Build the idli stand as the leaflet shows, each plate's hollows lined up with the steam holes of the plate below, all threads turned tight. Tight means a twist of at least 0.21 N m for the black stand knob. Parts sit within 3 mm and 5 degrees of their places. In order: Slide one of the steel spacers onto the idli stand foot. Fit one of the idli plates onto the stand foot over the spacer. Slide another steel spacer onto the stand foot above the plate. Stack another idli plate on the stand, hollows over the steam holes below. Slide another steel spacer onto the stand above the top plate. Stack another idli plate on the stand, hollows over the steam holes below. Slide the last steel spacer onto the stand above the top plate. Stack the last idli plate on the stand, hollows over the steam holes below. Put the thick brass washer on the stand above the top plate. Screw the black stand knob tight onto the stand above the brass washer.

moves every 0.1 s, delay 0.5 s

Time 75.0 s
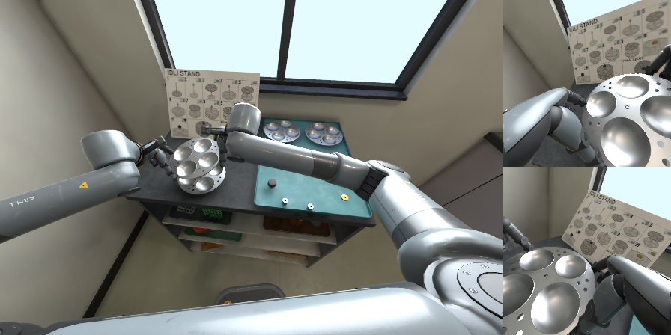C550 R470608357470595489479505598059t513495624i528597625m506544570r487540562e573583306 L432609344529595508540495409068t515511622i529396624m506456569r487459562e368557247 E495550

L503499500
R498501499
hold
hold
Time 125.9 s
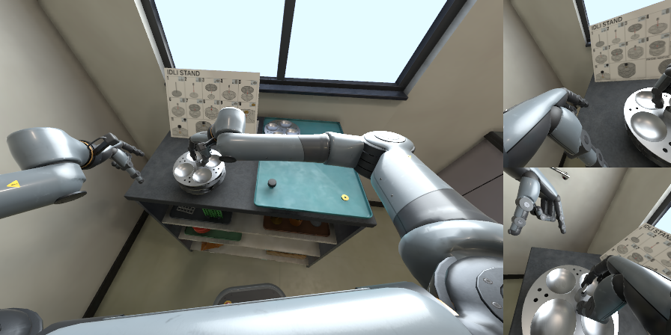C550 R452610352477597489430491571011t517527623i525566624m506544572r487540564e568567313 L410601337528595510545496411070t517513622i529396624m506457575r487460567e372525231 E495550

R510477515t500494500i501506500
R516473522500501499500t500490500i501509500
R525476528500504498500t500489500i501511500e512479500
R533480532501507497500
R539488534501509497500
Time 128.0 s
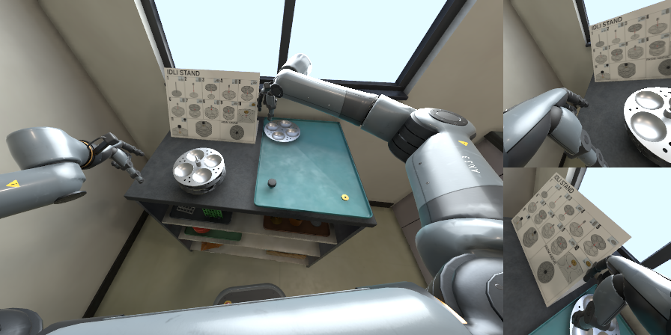C550 R516599407491600498466499594037t517509623i527583624m506544575r487540566e580553310 L410600337528595510545496411070t517513622i529396624m506457575r487460567e372525231 E495550

R506524505501504498500
R503512502
hold
R500500500
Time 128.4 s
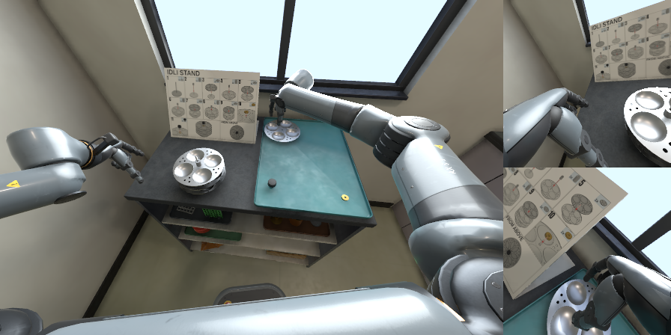C550 R527612417497600500478499598038t517509623i527583624m506544575r487540566e576558312 L410601337528595510545496411070t517513622i529396624m506457575r487460567e372525231 E495550

hold
hold
hold
R499507500
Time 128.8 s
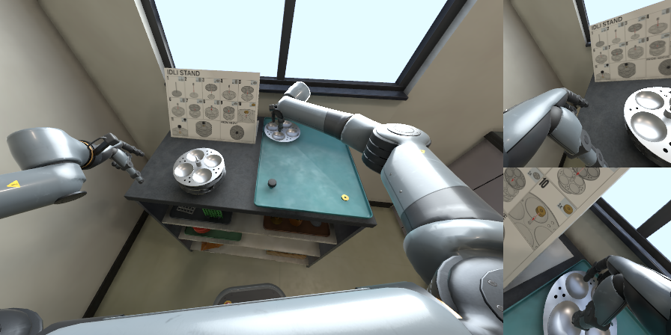C550 R531623419499600501485499599038t517509623i527583624m506544575r487540566e572563313 L410601337528595510545496411070t517513622i529396624m506457575r487460567e372525231 E495550

R499514500
R499519500
R499518500500499500500
R500516500
R500512499
R501506494
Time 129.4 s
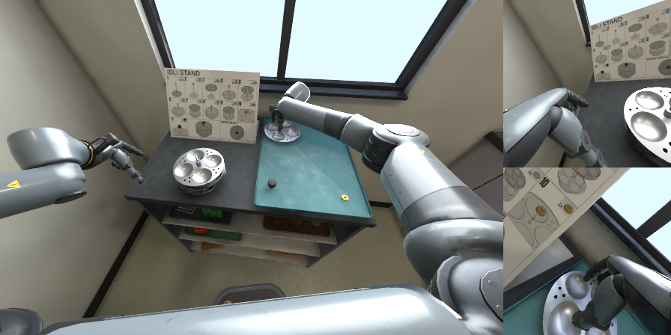C550 R531623419499600501485499599038t517509623i527583624m506544575r487540566e571563313 L410601337528595510545496411070t517513622i529396624m506457575r487460567e372525231 E495550

R501504487
R501504479
R502504473e532498488
R502504469e532497487
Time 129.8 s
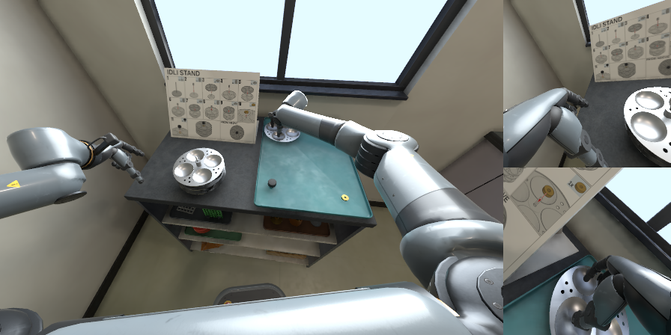C550 R530631419499600501484499599038t517509623i527583624m506544575r487540566e569567313 L410601337528595510545496411070t517513622i529396624m506457575r487460567e372525231 E495550

R502504466500500500500t500495501
R501505465t500493501i500499501
R501505465
R502505467t501490500
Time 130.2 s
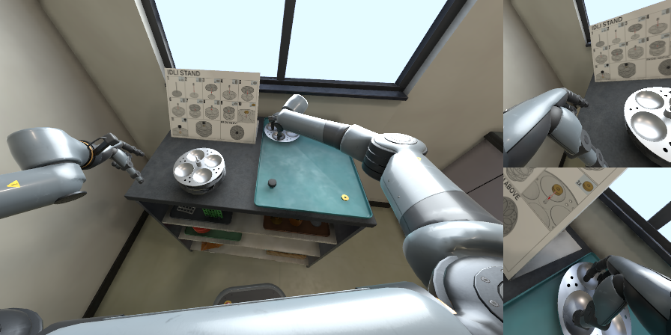C550 R530632415500600501484499599035t517511623i527583624m506544575r487540566e575567311 L410601338528595510545496411070t517513622i529396624m506457575r487460567e373525231 E495550

R502506469t501489500i500498500
R502506475t501489500
R501506481t501489500
R501506489t501488500
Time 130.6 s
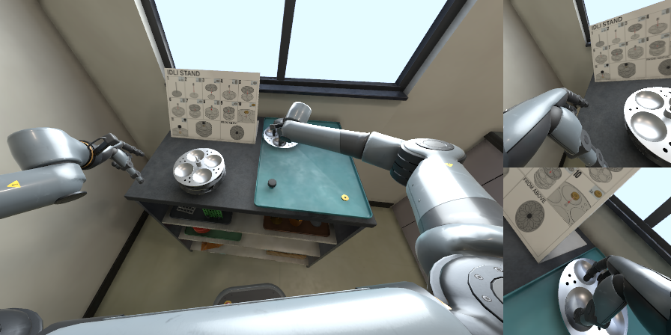C550 R531632402500600502484498599032t516515624i527584625m506544575r487540566e588566305 L410601337529595510545495411070t517513622i529396624m506457575r487460567e372525231 E495550

Rt500488499
R500505497t500490499
hold
Ri500501500
